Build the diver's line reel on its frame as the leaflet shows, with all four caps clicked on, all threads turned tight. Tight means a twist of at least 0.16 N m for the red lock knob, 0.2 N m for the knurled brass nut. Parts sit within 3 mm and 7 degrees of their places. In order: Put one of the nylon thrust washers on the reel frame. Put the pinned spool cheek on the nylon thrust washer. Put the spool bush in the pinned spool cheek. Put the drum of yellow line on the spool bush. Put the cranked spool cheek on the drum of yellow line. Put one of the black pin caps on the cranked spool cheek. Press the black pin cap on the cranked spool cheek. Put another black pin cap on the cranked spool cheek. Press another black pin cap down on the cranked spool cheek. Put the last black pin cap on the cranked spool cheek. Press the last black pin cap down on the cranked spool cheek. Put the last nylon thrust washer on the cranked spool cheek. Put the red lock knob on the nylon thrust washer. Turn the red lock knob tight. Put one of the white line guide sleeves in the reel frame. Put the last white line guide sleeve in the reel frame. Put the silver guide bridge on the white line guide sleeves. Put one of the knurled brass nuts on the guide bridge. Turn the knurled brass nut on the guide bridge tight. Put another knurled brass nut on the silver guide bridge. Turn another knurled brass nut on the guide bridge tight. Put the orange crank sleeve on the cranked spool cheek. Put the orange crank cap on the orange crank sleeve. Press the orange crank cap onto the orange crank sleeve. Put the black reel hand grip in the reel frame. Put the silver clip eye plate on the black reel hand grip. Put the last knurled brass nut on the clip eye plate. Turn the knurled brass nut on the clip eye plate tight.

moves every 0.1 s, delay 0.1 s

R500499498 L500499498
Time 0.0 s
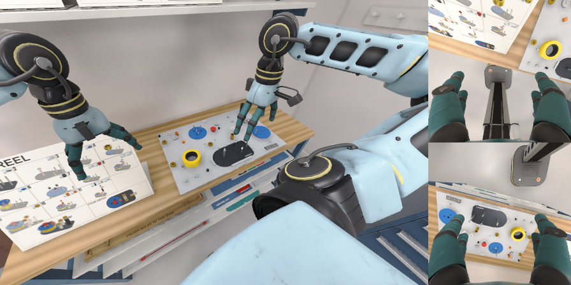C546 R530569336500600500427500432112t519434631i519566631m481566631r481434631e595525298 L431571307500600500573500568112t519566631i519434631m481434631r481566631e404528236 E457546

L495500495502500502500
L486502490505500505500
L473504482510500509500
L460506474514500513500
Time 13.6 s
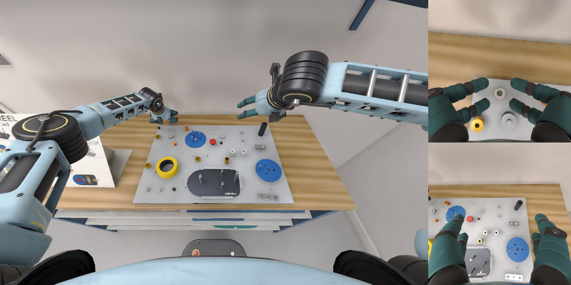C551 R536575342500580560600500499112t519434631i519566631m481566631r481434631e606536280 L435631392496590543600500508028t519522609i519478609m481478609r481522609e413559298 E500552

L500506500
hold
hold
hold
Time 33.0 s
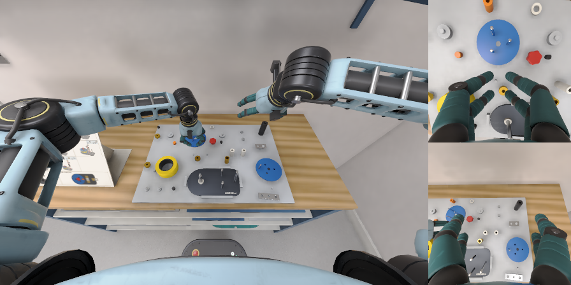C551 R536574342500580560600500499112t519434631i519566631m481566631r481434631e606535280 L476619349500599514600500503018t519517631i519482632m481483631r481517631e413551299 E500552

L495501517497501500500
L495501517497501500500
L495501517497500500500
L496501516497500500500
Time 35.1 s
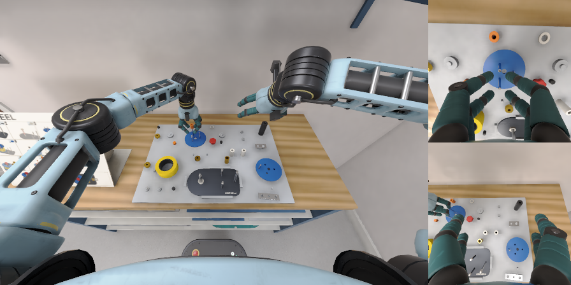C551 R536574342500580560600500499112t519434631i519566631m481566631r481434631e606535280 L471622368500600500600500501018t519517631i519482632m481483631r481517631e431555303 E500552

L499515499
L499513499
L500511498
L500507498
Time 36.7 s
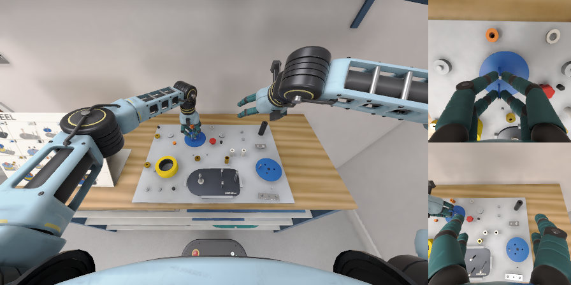C551 R536574342500580560600500499112t519434631i519566631m481566631r481434631e606535280 L471627368500600501600500500001t519509631i519492632m481491631r481508631e431558303 E500552

L499479498m500514493r500485493
L500485498
L500492498
hold
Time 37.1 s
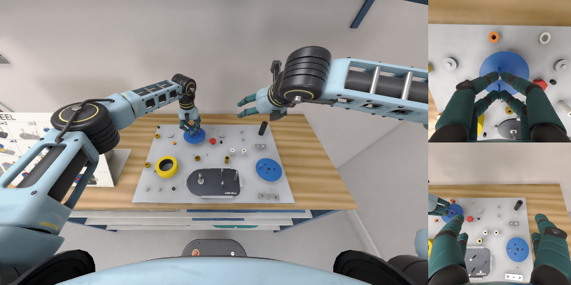C551 R536574342500580560600500499112t519434631i519566631m481566631r481434631e606535280 L471622368500600501600500500000t518508631i519492631m481491631r481508631e430556303 E500552

hold
L500490495500502499500t500489495i500518491m500516492r500483491
L501480489500506499500t500485493i500523487m500521489r500478488
L504474475500513499500t500485492m500522488r500477487
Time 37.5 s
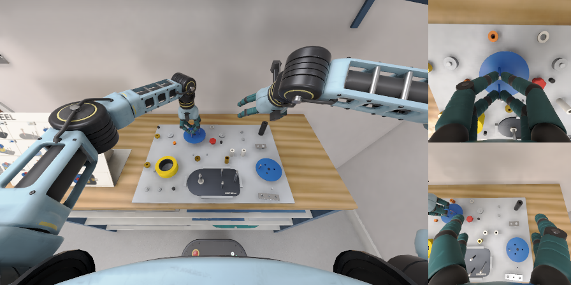C551 R536574342500580560600500499112t519434631i519566631m481566631r481434631e606535280 L471620367500600500600500499000t518508631i519492631m481491631r481508631e430555303 E500552

L507475460500521500500i500524486
L509480448500527499500e466484491
L510484442500531499500
L511488439499532499500
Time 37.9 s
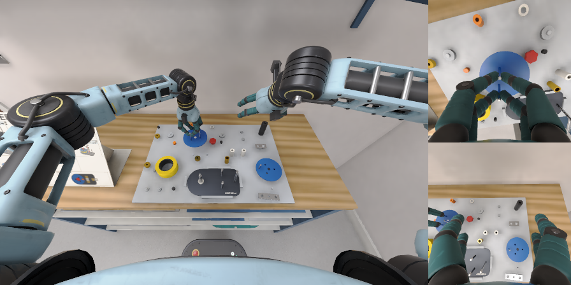C551 R536573342500580560600500499112t519434631i519566631m481566631r481434631e606535280 L474612353501600502596499473000t518508630i519492631m481491631r481507631e419550301 E500552

L512489439498533499500
L512490439498533499500
L512490439498532499500
L511492440498531499500
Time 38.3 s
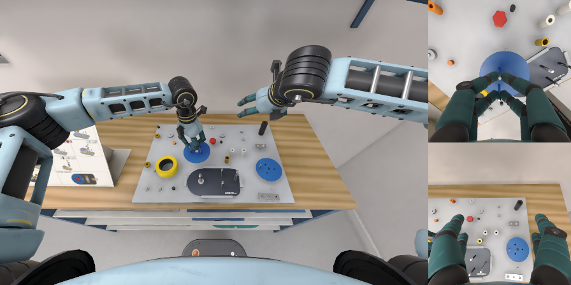C551 R536573342500580560600500499112t519434631i519566631m481566631r481434631e606535280 L479608332503600501578499437000t518508630i519492631m481491631r481507631e410546297 E500552

L511495444498530500500
L509501456498524500500
L506506470498516500500
L503507484
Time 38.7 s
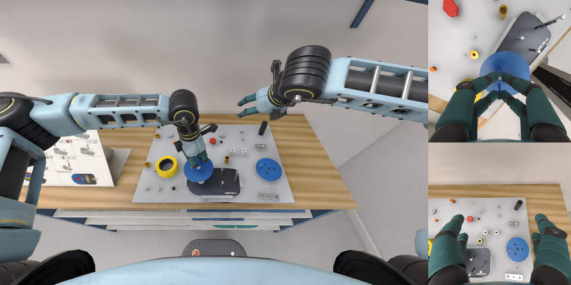C551 R536573342500580560600500499112t519434631i519566631m481566631r481434631e606535280 L482607314503600499553498415000t518508630i519492631m481491631r481507631e407546296 E500552

L501504493499503499500
hold
hold
hold
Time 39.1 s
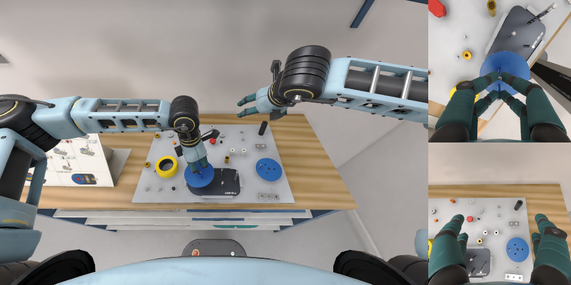C551 R536573342500580560600500499112t519434631i519566631m481566631r481434631e606535280 L483609312503600498549497413000t518508630i519492631m481491631r481507631e407547296 E500552

L500500499500500501500
L502502499502500502500
L502505499
L502506499502500501500
L500506499
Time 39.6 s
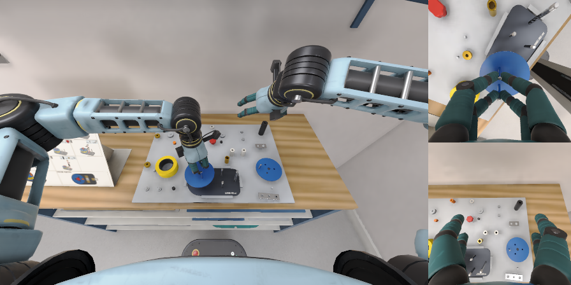C551 R536573342500580560600500499112t519434631i519566631m481566631r481434631e606535280 L483610312502600500549499413000t518508630i519492631m481491631r481507631e408547297 E500552

L499506499
L499506499
L499506499
L500506499
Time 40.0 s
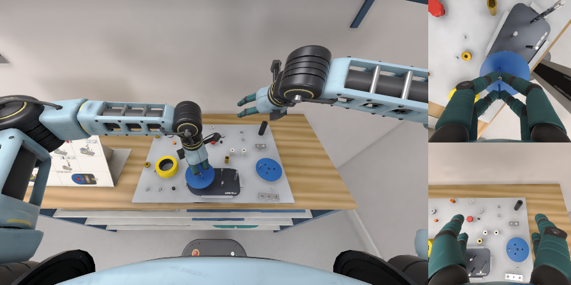C551 R536573342500580560600500499112t519434631i519566631m481566631r481434631e606535280 L483612312501600500549499413000t518508630i519492631m481491631r481507631e408548297 E500552

L500505499
L500505499
L500506499
L499506498
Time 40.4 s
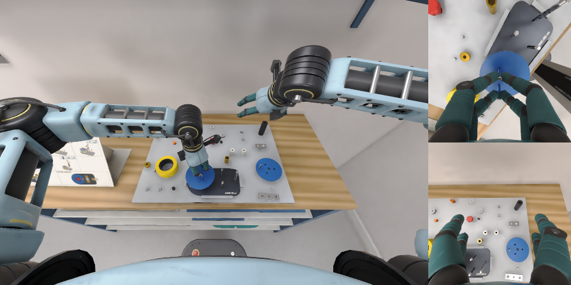C551 R536573342500580560600500499112t519434631i519566631m481566631r481434631e606535280 L483615312501600500549499413000t518508630i519492631m481491631r481507631e408549297 E500552

L499506498
L499506499t501486493m499523487
L500506499
L500506499
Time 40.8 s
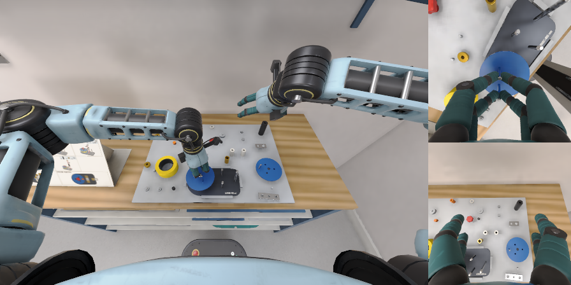C551 R536573342500580560600500499112t519434631i519566631m481566631r481434631e606535280 L483617312501600500549499413000t518508630i519492631m481491631r481507631e408550297 E500552

L500505499
L499505499
L499506499
L499506499
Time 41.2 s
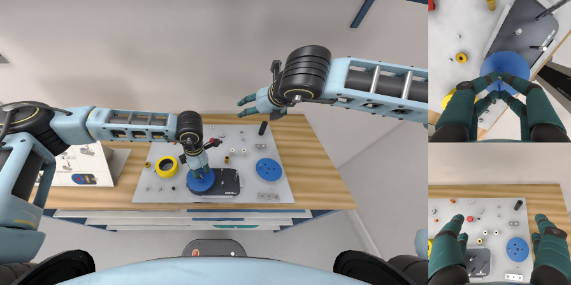C551 R536573342500580560600500499112t519434631i519566631m481566631r481434631e606535280 L483619312501600500549499413000t519508630i519492631m481491631r481507631e408551297 E500552

L500506499
L500506498
L500506498
L499506498
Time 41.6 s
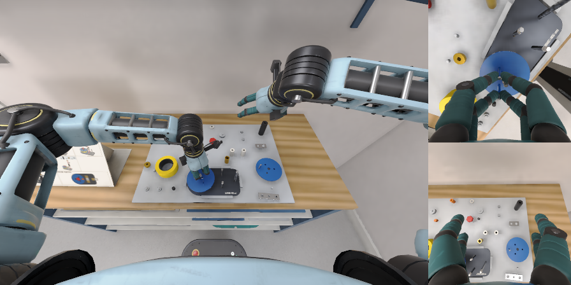C551 R536573342500580560600500499112t519434631i519566631m481566631r481434631e606535280 L483621312501600500549499413000t519508630i519492631m481491631r481507631e409552297 E500552

L499505499
L499505499
L500506499e502499501
L500506499
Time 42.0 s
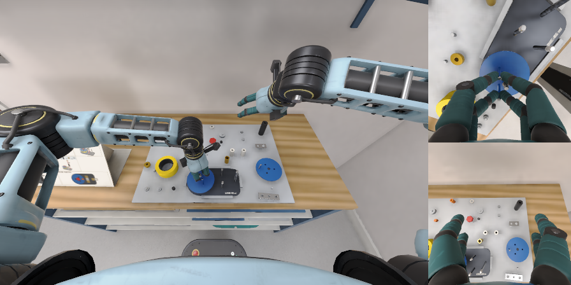C551 R536573342500580560600500499112t519434631i519566631m481566631r481434631e606535280 L483624312501600500549499413000t519508630i519492631m481491631r481507631e409553297 E500552

L500506499
L499505499
hold
hold
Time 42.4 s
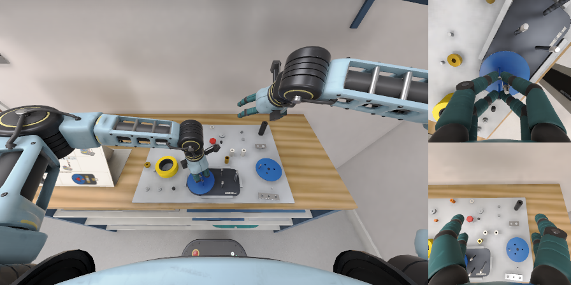C551 R536574342500580560600500499112t519434631i519566631m481566631r481434631e606535280 L483626312501600500549499413000t519508630i519492631m481491631r481507631e409553297 E500552

hold
R503503498499500500500t500504500i500495500m500495500r500505500
R506506497498500500500t500512500i500488500m500488500r500512500
R508508496497501500500t500512500i500488500
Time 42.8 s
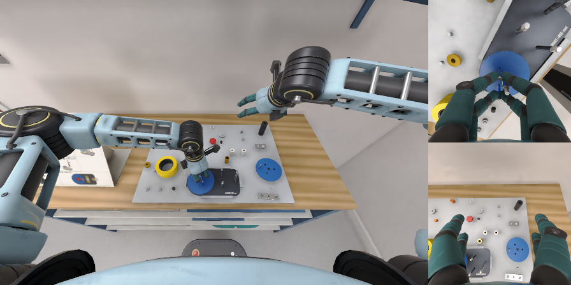C551 R536574342500580560600500499112t519435631i519565631m481565631r481435631e606535280 L483627312501600500549499413000t519508630i519492631m481491631r481507631e409554297 E500552

R508509495497501500500t500511500i500489500m500489500r500511500
R508509495497501500500t500511500i500489500m500489500r500511500
R508509496496500500500t500511500i500489500m500489500r500511500
R508509496496500500500t500511500i500489500m500489500r500511500
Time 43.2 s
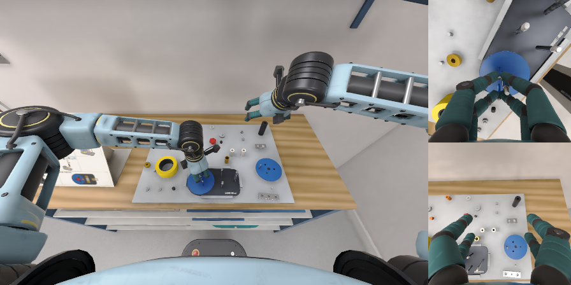C551 R539578341501582557600500498081t519452631i519549632m481549632r481451632e608537278 L483627312501600500549499413000t519508630i519492631m481491631r481507631e409554297 E500552

R508509496496501500500t500511500i500489500m500489500r500511500
R508509496497501500500t500511500i500489500m500489500r500511500
R508509496497501500500t500511500i500489500m500489500r500511500
R509509496497501500500t500512500i500489500m500489500r500511500
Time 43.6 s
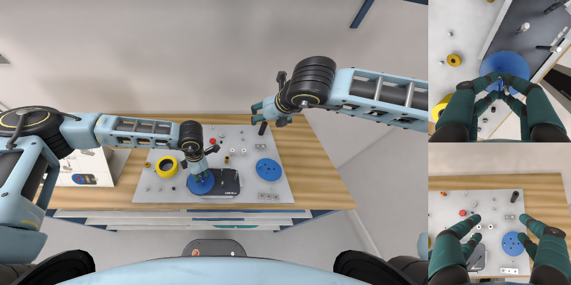C551 R542581340501585553600500498055t519466631i519537632m481537632r481463632e610539276 L483627312501600500549499413000t519508630i519492631m481491631r481507631e409554297 E500552

R509509496497501500500t500512500i500488500m500488500r500512500
R508509496497500500500t500513499i500487499m500487499r500513499
R508509496497500500500t500506499i500488499m500487499r500513499
R508509496497501500500t500505500i500494500m500494500r500506500
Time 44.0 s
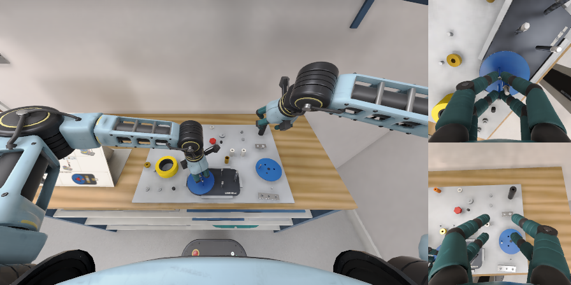C551 R545584339501587550600500497030t519478631i519525632m481525632r481475632e611540274 L483627312501600500549499413000t519508630i519492631m481491631r481507631e409554297 E500552

R508509496496501500500i500495500m500495500r500505500
R508509496496501500500t500507498i500491497m500492497r500508497
R508509496t500501500i500499500m500498500r500502500
R508509495497501500500i500500501
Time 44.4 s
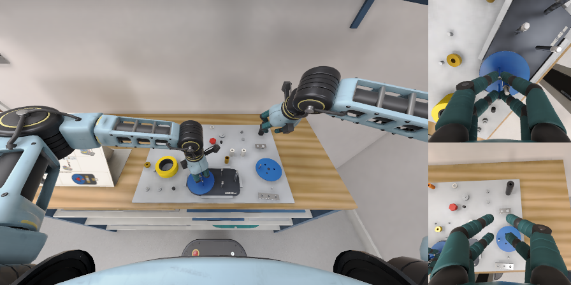C551 R549588338501589546600501496013t519486630i519515630m481515630r481485630e613542272 L483627312501600500549499413000t519508630i519492631m481491631r481507631e409554297 E500552

R508509495497501500500i500502501 Lt500490496i500519490m500518491r500483492
R508509496496501500500 Lt500496498i500507497m500506497r500494497
R508509496 Lt500501500i500499500m500499500r500501500
R508509496497500500500 Lt500503500i500497500m500497500r500503500
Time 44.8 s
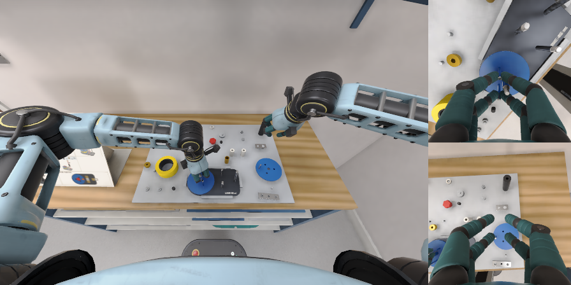C551 R552592337502591542600501495016t519484631i519516631m481516631r481484631e614543271 L483627312501600500549499413001t519509631i519492631m481491631r481508631e409554297 E500552

R508509496497500500500 Lt500505500i500495500m500495500r500505500
R508509496496501500500 Lt500507500i500492500m500493500r500508500
R508509497 L500498499t500505500i500494500r500506500
R508509497497501500500 L500488499i500497499m500498500
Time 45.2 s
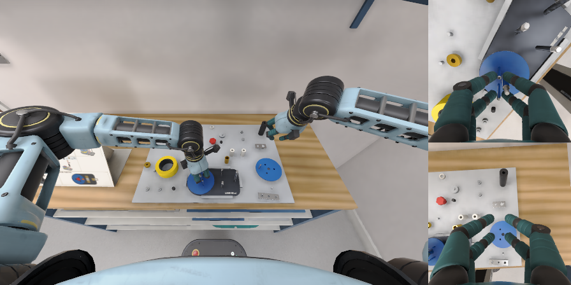C551 R554595336502592539600501495016t519484631i519516631m481517631r481484631e615544269 L483627312501600500549499413010t519514631i519487632m481486631r481513631e409554297 E500552

R508509496497501500500 L501474500t500505500i500495499m500495500r500506499
R508509496497501500500 L505458503t500507500i500493500m500494500r500507500
R507509496497500500500 L513452509500499501500m500494500
R507509496497500500500 L530471522500497501500i500496500
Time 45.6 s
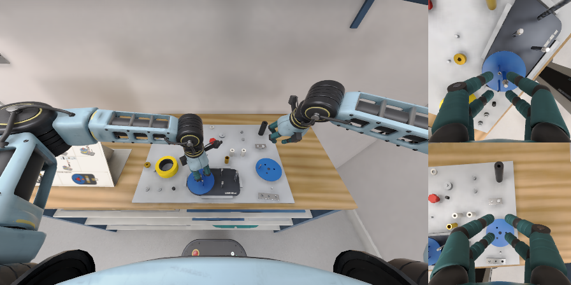C551 R558599335502594535600500493016t519484631i519516631m481517631r481484631e617546268 L484619312502600500549499413023t519520631i519481631m481481631r481519631e409550297 E500552

R507510497497501500500 L546498534500495501500
R507510497497501500500 L554522538499495501500
R506509498 L551532536500495500500
R505508497498500500500 L537532526501496500500
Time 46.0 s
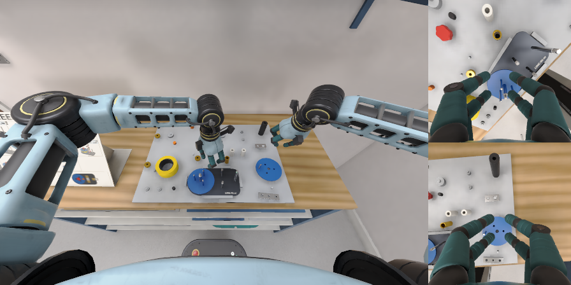C551 R560602334502595532600500493016t519484631i519516631m481517631r481484631e617547267 L497614323500600499553499415030t519523631i519477631m481477631r481523631e424549303 E500552

R503507497 L522526516
R501507497 L510516507
R500507498
R500505498
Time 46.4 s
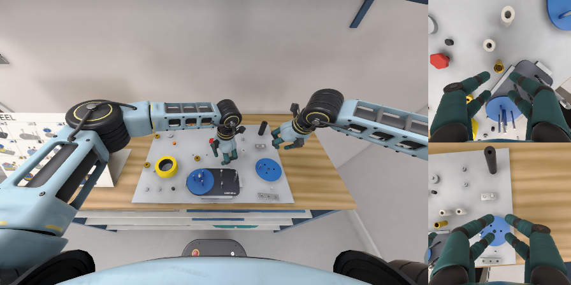C551 R562605333502595530600500493016t519484631i519516631m481517631r481484631e617548266 L508624330499600499556499417030t519523631i519477631m481477631r481523631e437555304 E500552

L499501499
hold
hold
hold
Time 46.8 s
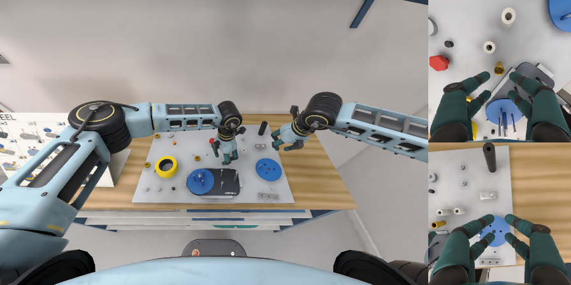C551 R562607333502595530600500493016t519484631i519516631m481517631r481484631e618548265 L508625330500600500556500417030t519523631i519477631m481477631r481523631e437555304 E500552

hold
hold
hold
R498499500
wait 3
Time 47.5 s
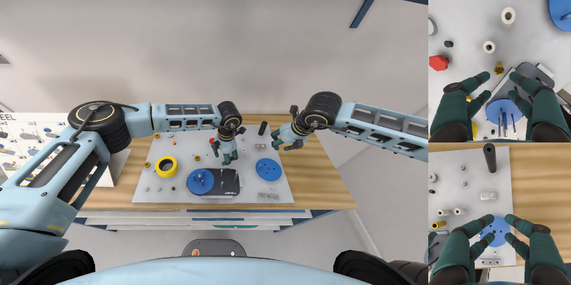C551 R562607333502595530600500493016t519484631i519516631m481517631r481484631e617548266 L508625330500600500556500417030t519523631i519477631m481477631r481523631e437555304 E500552

L499506499
L499512500
L499515500500499500500
L499513500
L499511499
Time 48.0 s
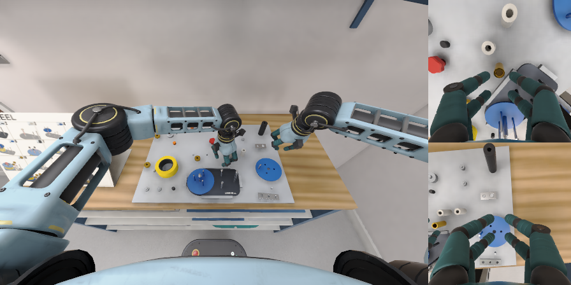C551 R562607333502595530600500493016t519484631i519516631m481517631r481484631e617548266 L508628330500600500557500418030t519523631i519477631m481477631r481523631e438557304 E500552

L499510499
L499507499
hold
hold
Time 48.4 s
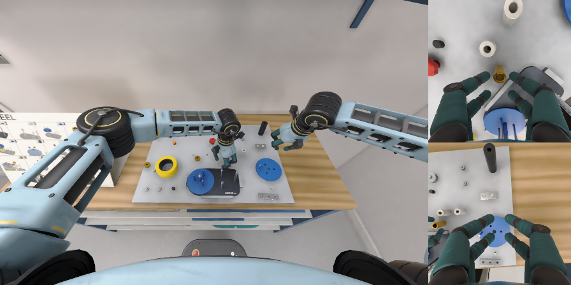C551 R562607333502595530600500493016t519484631i519516631m481517631r481484631e617548266 L508632330500600500557500418030t519523631i519477631m481477631r481523631e439559303 E500552

Lt500495500i500506500m500506500r500494500
Lt500497500i500502499m500502499r500497499
Lt500496499i500507498m500507498r500492498
Lt500496500i500505500m500505500r500495500
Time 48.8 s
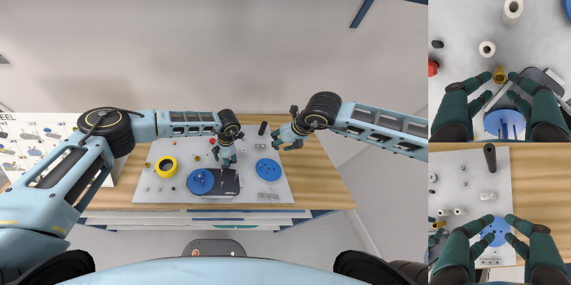C551 R562607333502595530600500493016t519484631i519516631m481517631r481484631e617548266 L508632330500600500557500418024t519520631i519480631m481480631r481520631e439559303 E500552

Li500503501m500503501
Lt500497501i500502501m500502501r500497501
Lt500501500i500498500m500504500r500497500
Lt500498499i500503499m500503499r500497499
Lt500495498i500508497m500507497r500493497
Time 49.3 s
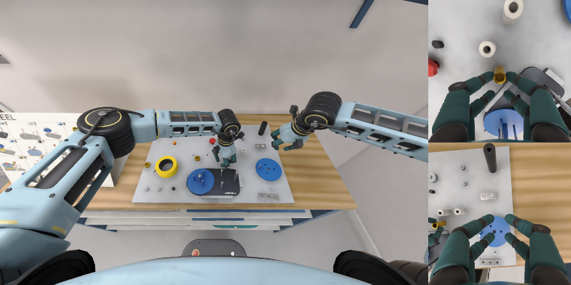C551 R562607333502595530600500493016t519484631i519516631m481517631r481484631e617548266 L508632330500600500557500418018t519517631i519483631m481486631r481514631e439559303 E500552

Lt500491497i500514495m500511495r500489495
L499498498
L499493498r500493497
L499486499m500504499
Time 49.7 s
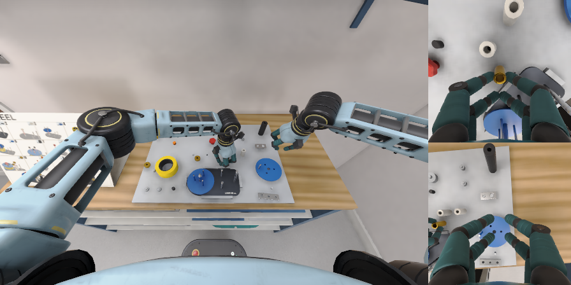C551 R562607333502595530600500493016t519484631i519516631m481517631r481484631e617548266 L508632330500600500557500418014t519516630i519485630m481493628r481506628e439559303 E500552

L499480499
L499479499
L498485499
hold
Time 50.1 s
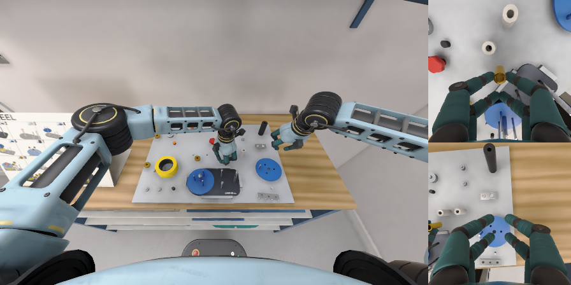C551 R562607333502595530600500493016t519484631i519516631m481517631r481484631e617548266 L508627330500600500557500418014t519516630i519485630m481493628r481506628e438556304 E500552

hold
hold
L496492495501498500500
L490485489501496500500
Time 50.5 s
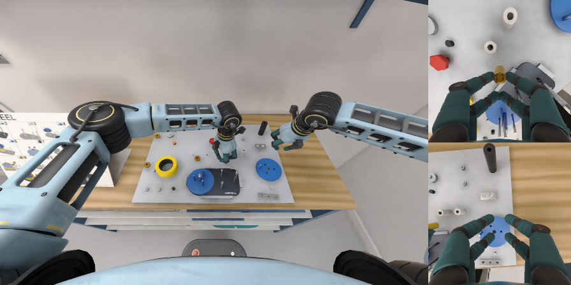C551 R562607333502595530600500493016t519484631i519516631m481517631r481484631e617548266 L508624330500600500558500418014t519516630i519485630m481493628r481506628e437555304 E500552

L479479479501491499500
L468477470500486499500
L459477462500481499500
L455477458500479500500
